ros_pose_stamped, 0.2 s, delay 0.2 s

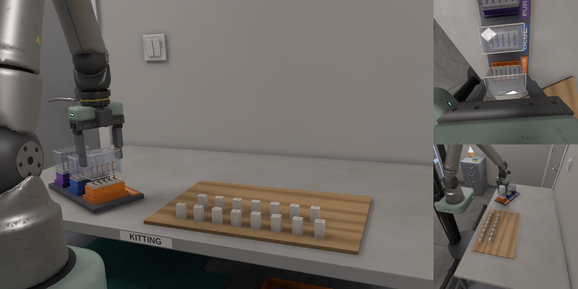R 422 150 111, 0 0 -100, 91 -40 0, 77. Base. Camera -342 -499 359, 88 41 -23, 41 -91 -5
pose: {position: {x: 0.4220, y: 0.1501, z: 0.1111}, orientation: {x: -0.838, y: -0.546, z: 0.000, w: 0.001}}
gripper: {position: 0.0775}
base: {forward: 0.0000, left: 0.0000, turn_left: 0.000}

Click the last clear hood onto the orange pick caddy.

pose: {position: {x: 0.4206, y: 0.1459, z: 0.1021}, orientation: {x: -0.838, y: -0.546, z: 0.000, w: 0.001}}
gripper: {position: 0.0736}
base: {forward: 0.0000, left: 0.0001, turn_left: 0.000}
